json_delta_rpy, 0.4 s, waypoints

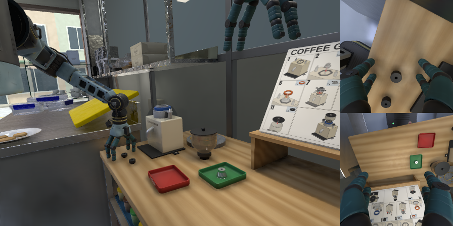R 564 -78 389, 0 0 -100, 0 100 0, 112, tips 19 -66 131, 19 66 131, -19 66 131, -19 -66 131. L 327 428 20, -4 7 -100, 85 53 0, 89, tips 19 53 131, 19 -52 131, -19 -53 131, -19 52 131. Base. Camera 256 -387 324, 35 92 -18, 93 -36 -6

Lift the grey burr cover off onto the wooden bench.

{"right": {"position": {"x": 0.0, "y": 0.3, "z": 0.2}, "rotation": {"roll": 0.1, "pitch": 0.0, "yaw": 0.0}}, "left": {"position": {"x": -0.2, "y": 0.5, "z": 14.0}, "rotation": {"roll": -0.2, "pitch": 0.0, "yaw": 0.9}, "grip": 0.82, "thumb": {"thumb_x": 0.0, "thumb_y": 0.6, "thumb_z": -0.1}, "index": {"index_x": 0.0, "index_y": -1.5, "index_z": -0.2}, "middle": {"middle_x": 0.0, "middle_y": -0.9, "middle_z": 0.3}, "ring": {"ring_x": 0.0, "ring_y": 2.0, "ring_z": -0.3}}, "base": {"forward": -0.1, "left": 0.0, "turn_left": 0.0}}
